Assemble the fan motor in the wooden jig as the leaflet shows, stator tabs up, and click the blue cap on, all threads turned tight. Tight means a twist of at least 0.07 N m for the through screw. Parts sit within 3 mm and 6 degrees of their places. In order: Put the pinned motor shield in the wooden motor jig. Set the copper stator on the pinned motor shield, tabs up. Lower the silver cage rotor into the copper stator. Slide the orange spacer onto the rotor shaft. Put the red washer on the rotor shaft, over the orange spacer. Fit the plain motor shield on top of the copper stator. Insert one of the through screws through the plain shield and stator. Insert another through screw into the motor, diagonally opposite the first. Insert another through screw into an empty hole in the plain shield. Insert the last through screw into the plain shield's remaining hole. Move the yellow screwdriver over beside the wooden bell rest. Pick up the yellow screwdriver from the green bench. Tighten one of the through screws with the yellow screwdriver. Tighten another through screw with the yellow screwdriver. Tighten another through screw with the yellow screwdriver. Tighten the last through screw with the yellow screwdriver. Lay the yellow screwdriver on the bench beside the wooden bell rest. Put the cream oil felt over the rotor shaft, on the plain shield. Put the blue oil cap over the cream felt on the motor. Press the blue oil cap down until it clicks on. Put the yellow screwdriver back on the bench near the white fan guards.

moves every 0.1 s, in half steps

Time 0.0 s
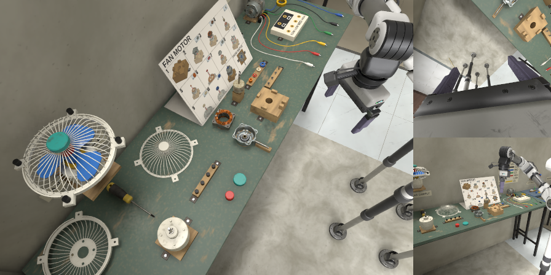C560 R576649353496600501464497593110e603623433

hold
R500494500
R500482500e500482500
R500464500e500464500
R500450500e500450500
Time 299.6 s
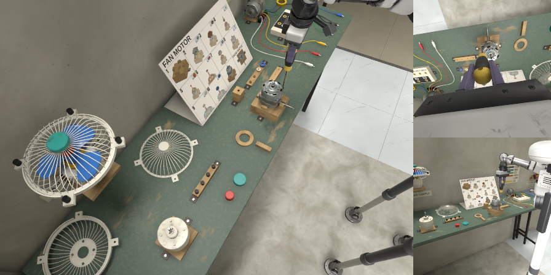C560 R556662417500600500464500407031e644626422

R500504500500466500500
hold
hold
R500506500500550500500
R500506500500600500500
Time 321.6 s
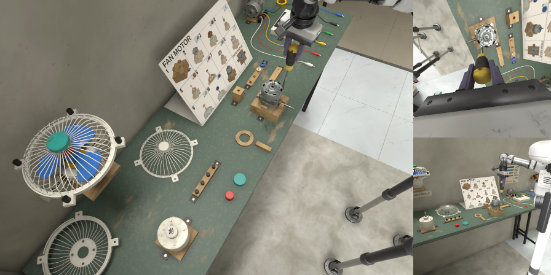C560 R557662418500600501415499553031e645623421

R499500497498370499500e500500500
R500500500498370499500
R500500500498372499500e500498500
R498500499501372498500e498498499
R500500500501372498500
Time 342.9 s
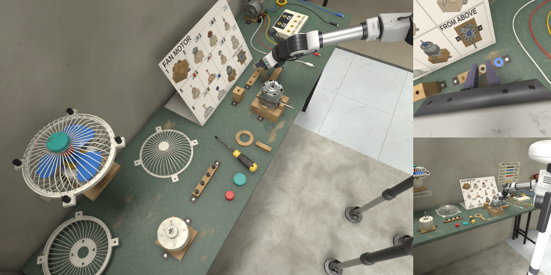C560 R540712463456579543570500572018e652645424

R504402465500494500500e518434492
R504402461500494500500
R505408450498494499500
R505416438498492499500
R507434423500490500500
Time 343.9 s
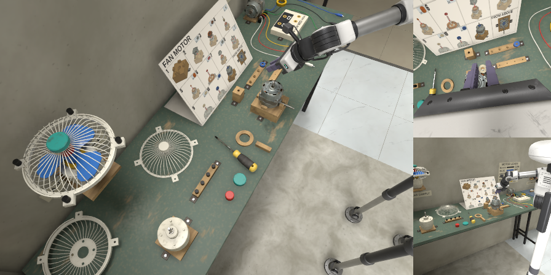C560 R544683425449579535557500582018e662623419

R507504426498490499500e500486496
R505512455
R500514479500498500500
hold
hold
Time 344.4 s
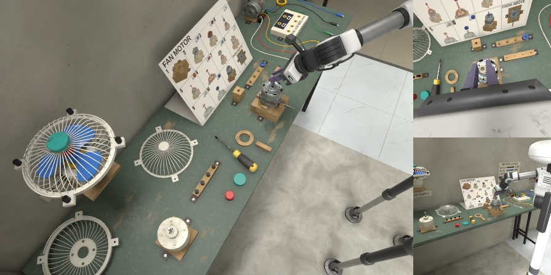C560 R544684417448579533554500584018e661622419

hold
R503502499
R504504498
R504508498
R501510498
hold
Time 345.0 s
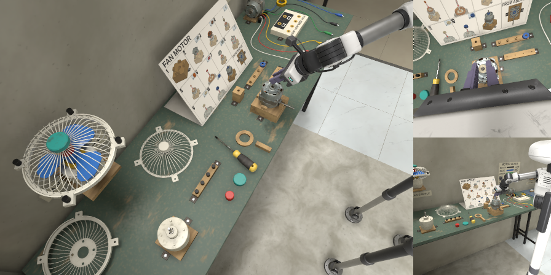C560 R545686417448579533554500584018e661622419

hold
hold
R500518500
R500534500
R500540500
R500530500
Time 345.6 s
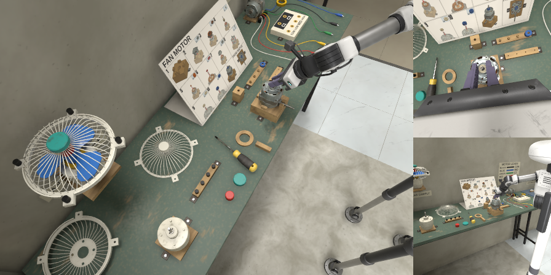C560 R545691417448579533554500584018e661626420

R500518500
hold
hold
R500502500500500500509
hold
hold
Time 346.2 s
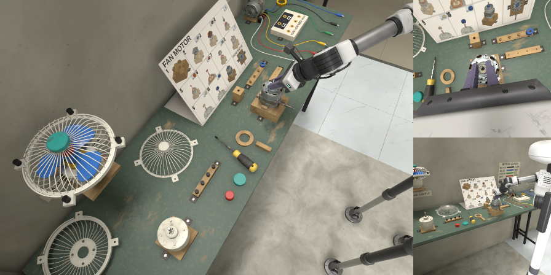C560 R545693417448578533553500584020e660627421

hold
hold
hold
R508476498
R514452499500500500513
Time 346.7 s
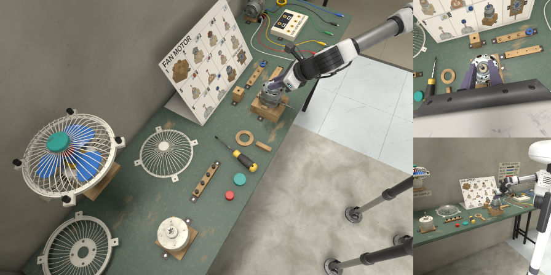C560 R545691416448579533554500584027e661627421

R517434519
R515436547
R507452582
R500472601
R496488613
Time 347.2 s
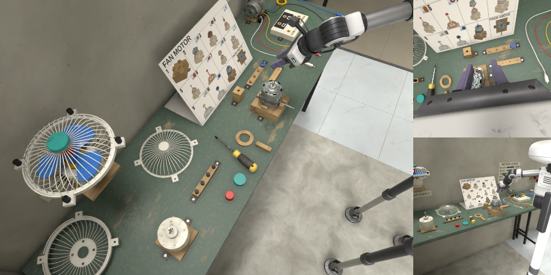C560 R548679433448579533553500585040e668622418

R498498614
R497512611500500500500
R497528606
R498556593
R498576577
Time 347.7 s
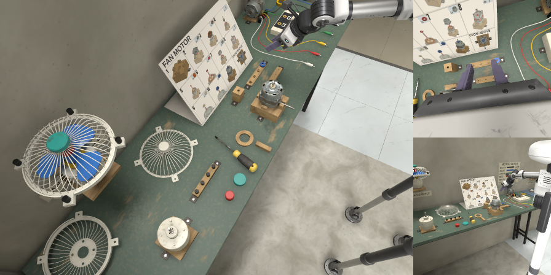C560 R547686459448579532553500585040e666630420

R498594556
R498602545
R499606538e483554509
R500602537
R499586530
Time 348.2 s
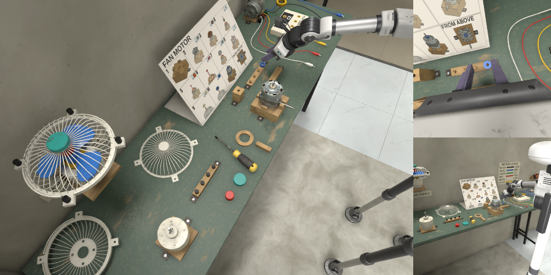C560 R547711470448579533553500585040e662645423

R499564522
R499534513
R500512504
hold
hold
hold
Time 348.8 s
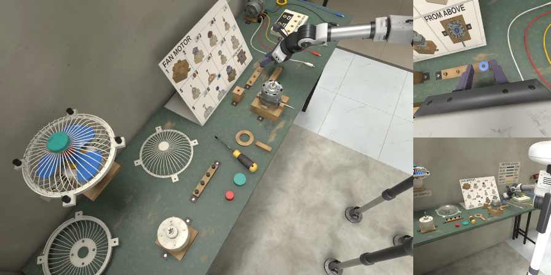C560 R547718472448579533553500585040e660650424

R495512504
R491526508
R489534507
R494530506
R498520503
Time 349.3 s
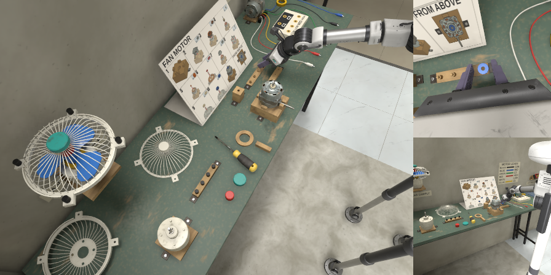C560 R545723474448579533553500585040e658654424

hold
hold
R500498500500500500460
hold
hold
hold
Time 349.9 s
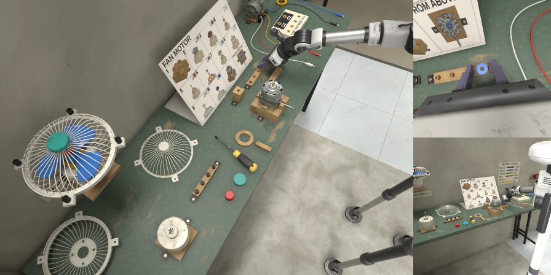C560 R545724474448579533553500585034e657654424

hold
hold
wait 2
R500476496
R500450491
R500418479
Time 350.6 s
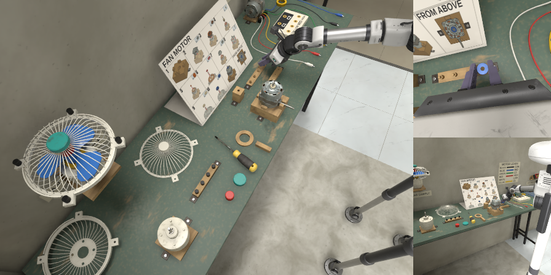C560 R545720473448579533553500585025e658652424

R502404469
R501394462
R499394461
R500398456
R498406446
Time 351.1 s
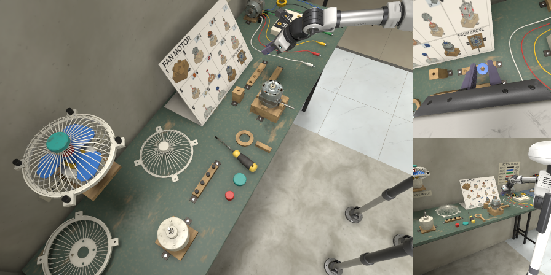C560 R545694464448579533554500584025e663637422

R500422427
R500442410
R501468397e507454488
R497486391
R499498387
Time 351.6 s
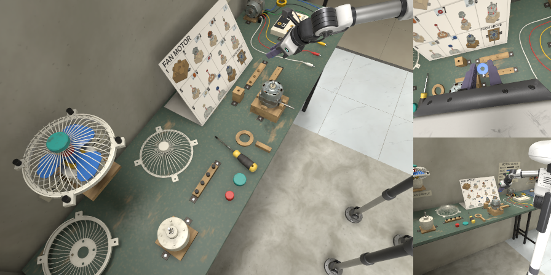C560 R545681441448579533554500584025e665624419

R499502387
R498500393
R499504405
R499518440
R499530477
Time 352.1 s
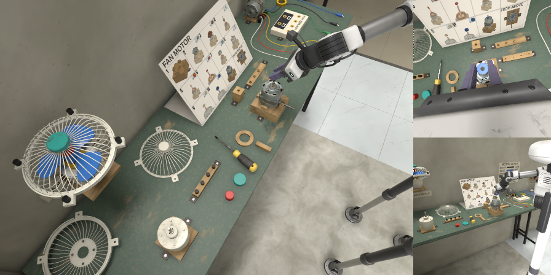C560 R545682417448579533553500585025e662621419

R499524497
R500510500
hold
hold
hold
R500502500
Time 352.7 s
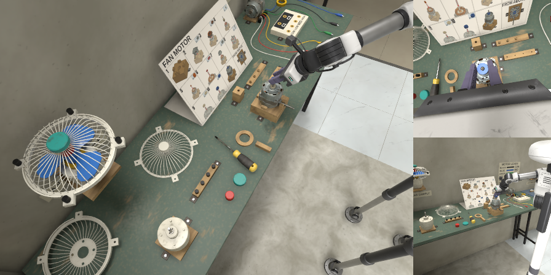C560 R545686417448579533553500585025e662623419

R500504500
R501508498
R500510500
R500508500
hold
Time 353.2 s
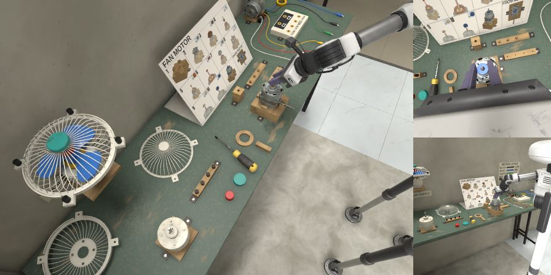C560 R545687417448579533553500585025e661624420

hold
hold
R500512500e497500501
R500522500e496506502
R498526499e495510504
R500520500
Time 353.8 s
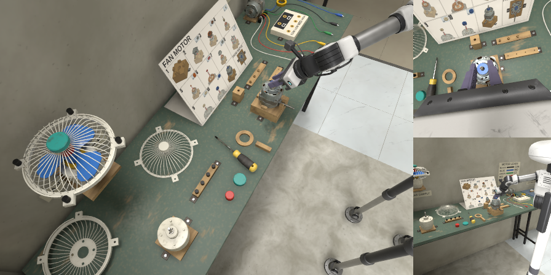C560 R545691417448579533553500585025e661625420

R500512500
hold
hold
hold
R500500500500500500510
R500500500500500500506
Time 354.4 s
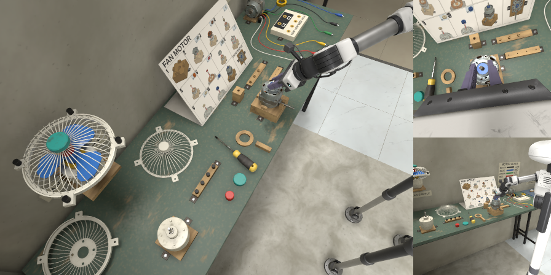C560 R545692417448579533553500585026e660626420

hold
hold
R500494500
R500484500
R500482500
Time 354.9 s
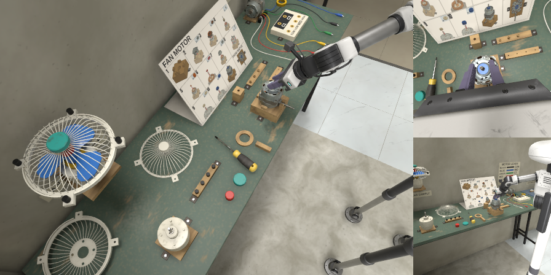C560 R545690417448579533553500585031e661625420

hold
R499498502
hold
R500500500500500500481
hold
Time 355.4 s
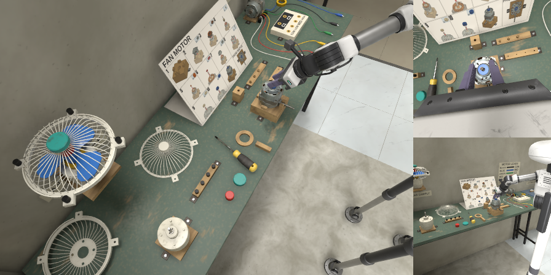C560 R545690417448579533553500585031e661625420

hold
hold
hold
hold
R500504500
R500508500
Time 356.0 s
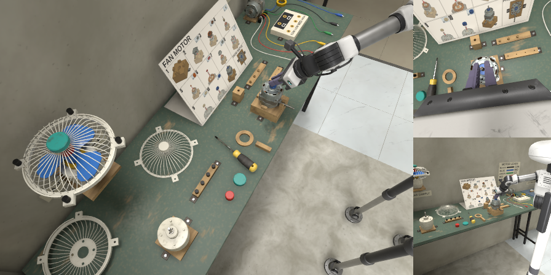C560 R545690417448579533553500585012e661625420

R500514500
R500516500
R500520500
R500526500
R500526500
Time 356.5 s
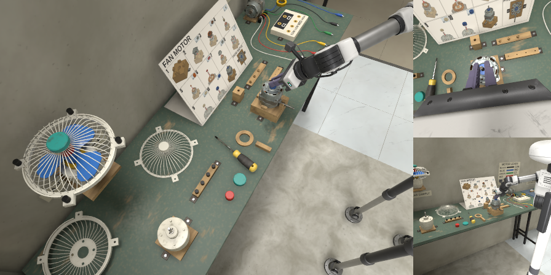C560 R545691417447578534553500585012e661626420

hold
hold
R500518500
R500510500
R500502500
R500494500497500498521
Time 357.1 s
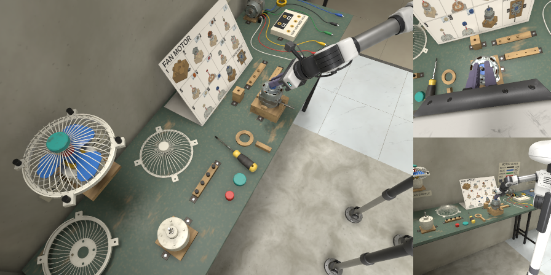C560 R545691417447578533553500585012e661626420

hold
R499494502
hold
hold
hold
hold
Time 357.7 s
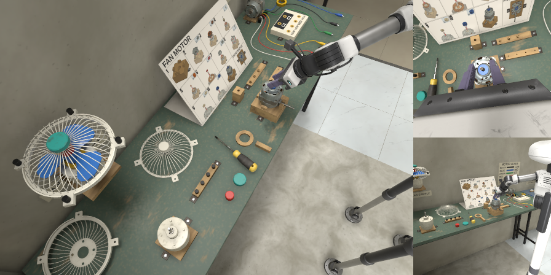C560 R544690417448579533553501585033e661625420

R501506498
R501512498
R501514498
R500512500
R500508500
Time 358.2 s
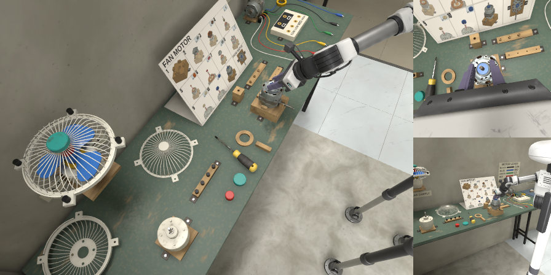C560 R545692417448579533553501585033e661627421

hold
hold
R502500501500500500467
hold
hold
hold
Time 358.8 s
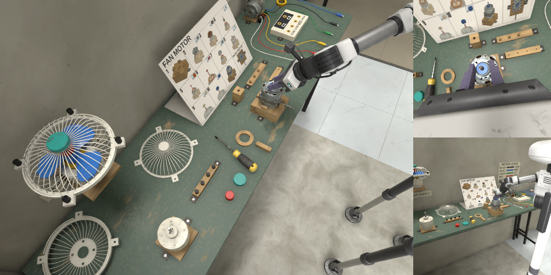C560 R545693417448579532553501585025e661627421

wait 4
R500498500
R500496500
hold
hold
R500500500
hold
hold
hold
R500500500500500500511
hold
hold
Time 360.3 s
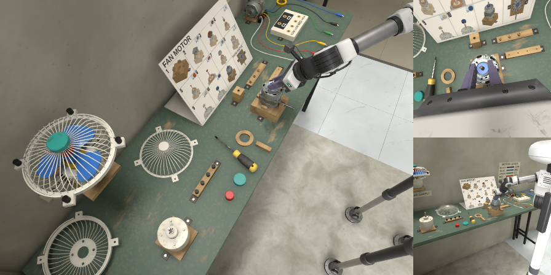C560 R545693417448579533553500585025e661627421

hold
hold
hold
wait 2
R507474495
R512450486498502496516
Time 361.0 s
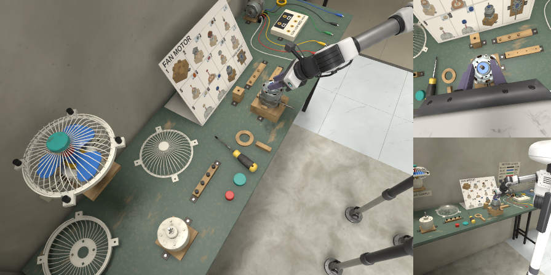C560 R546690416448579532553500585036e661626420

R500446459488504481500e471466495
R480466426475506463500e412482505
R461494402466508451500e361492506
R453514396462510446500
R452524395460510445500
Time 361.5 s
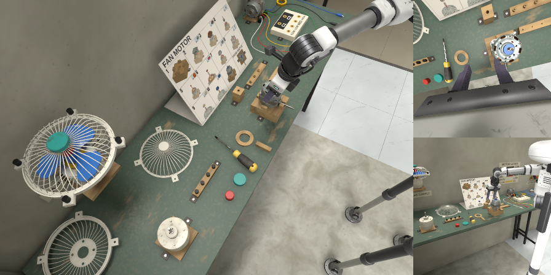C560 R539685396480597512559502581052e639621420

R452530397458510444500
R455542401458510444500
R457554405457510446500
R459564410456508448500e370574454
R460572416455508449500
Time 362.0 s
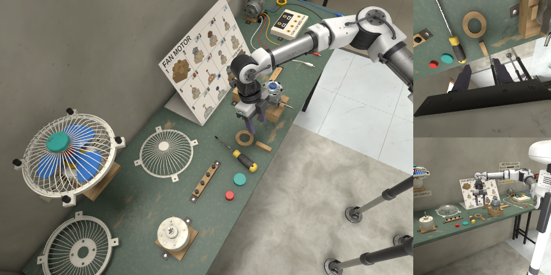C560 R528698372527593475566501575052e602633412

R462576421457508450500
R463576427459510454500
R467564440466508462500
R474548456475506472500
R486526476486504485500
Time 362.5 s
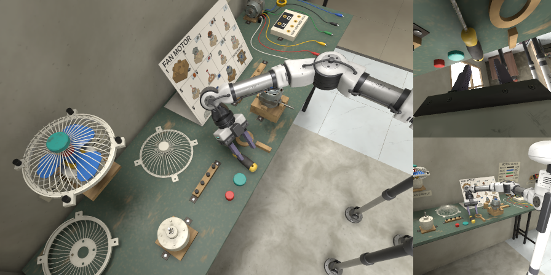C560 R520713356552568448570500571052e579656395

hold
R499500502500500500500
hold
hold
hold
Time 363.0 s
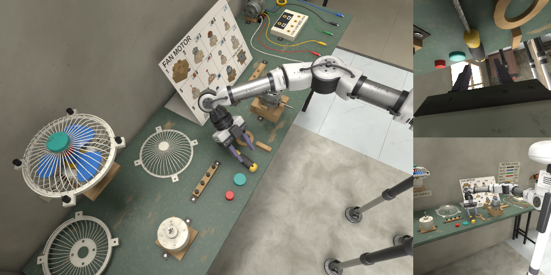C560 R520714356553567447571500571052e578658393

R497514498500504500497
R494530494500506500500
R495540493500506500500
R498538496
R500536500
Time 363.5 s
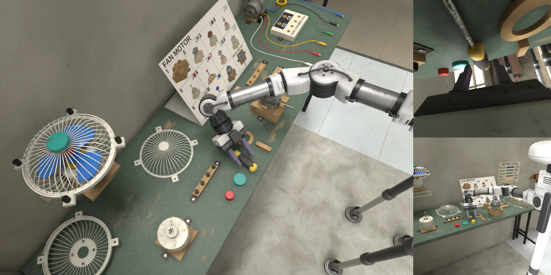C560 R519721355551567446573500568049e577661392

R500532500
R500520500
hold
R500500500
R500500500500500500460
R500500500500500500460
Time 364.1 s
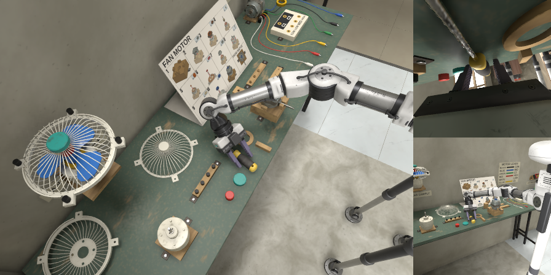C560 R519725355551567446573500568049e577664391

R500500500500500500460
R500500500500500500460
R500500500500500500490
R500500500500500500490
R500500500500500500490
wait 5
R500474500
R500446500
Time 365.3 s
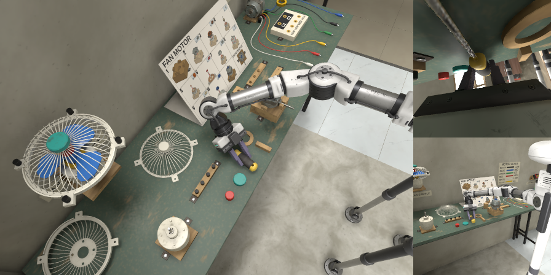C560 R519722355551567446573500568033e577663391

R500414500
R500402500500498504500
R501422503494484522500
R501454503489466544500
R501476503488452558500
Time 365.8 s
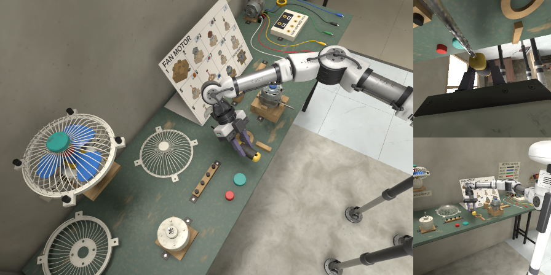C560 R519705355544574450560517578033e581653397

R496476502490446563500
R496476502493440565500
R495476504496436564500
R497476505500430562500
R497474505504426562500
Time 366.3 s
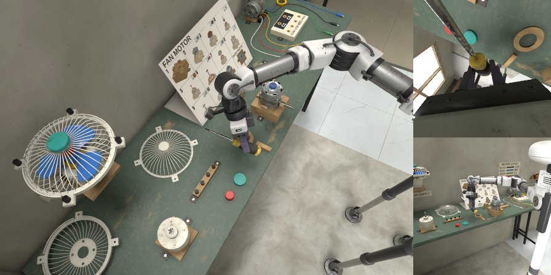C560 R518699356522591466494536593033e590647405

R497476505509422560500
R496474507514418556500
R495474509521414553500
R495472509525412549500
R498472508532412545500
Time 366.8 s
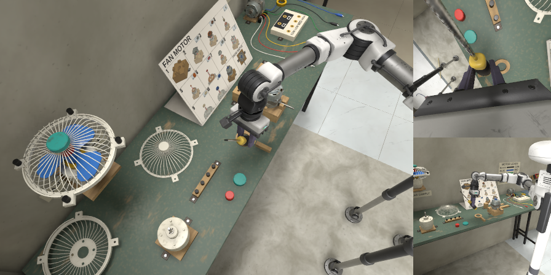C560 R517692358493599487423503563033e599642411

R496470507536412541500
R498472508544414536500
R497472510547416531500
R496474507551418527500
R496478507554420522500
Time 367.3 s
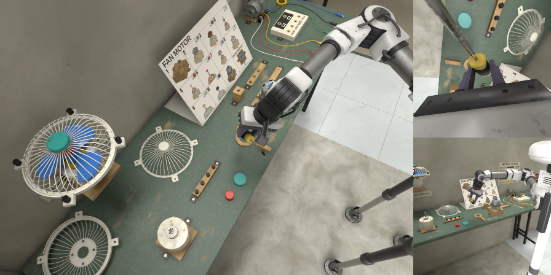C560 R516685360465593511407466489033e605633413

R496480507559426517500
R496482507561430514500
R499480506561436509500
R499480506561442507500e506458490
R499480506561448502500e498482495
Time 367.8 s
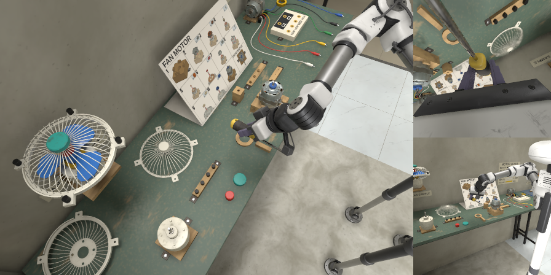C560 R516681362444577531435482426033e607622411

R497482505556454502500e496504500
R498488503537472500500e494508499
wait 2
R500500500500500500500
hold
B500501500
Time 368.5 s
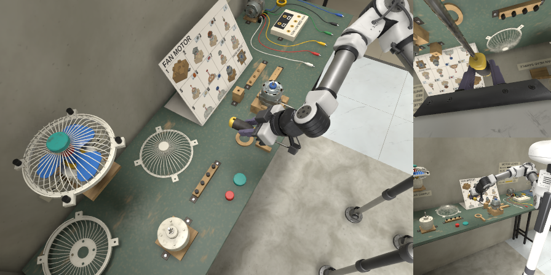C560 R515679362438570537449500414033e607622411

B502505500
B504511500
B506518500
B507524500
B509529500
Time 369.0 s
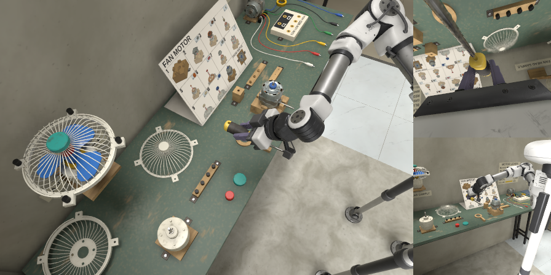C560 R510679358438570537449500414033e602622406

B511534500
B513538500
B514541500
B514543500
B514545500
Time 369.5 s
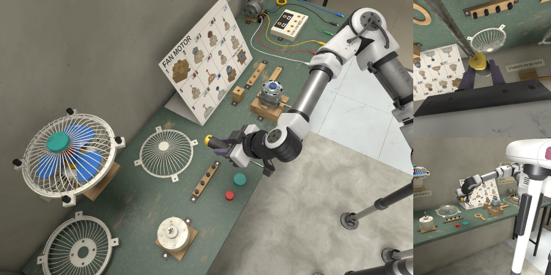C560 R495679345438570537449500414033e586622394

B514546500
B515545500
B515544500
B514542500
B513540500
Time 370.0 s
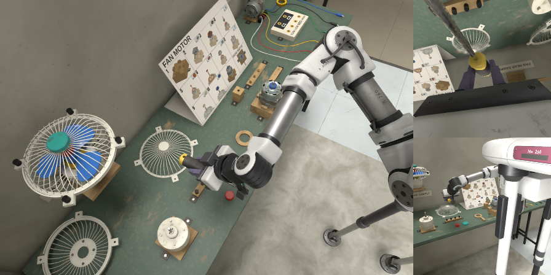C560 R477679330439570537449500414033e568622378

B511536500
B510531500
B508526500
B507521500
B505515500
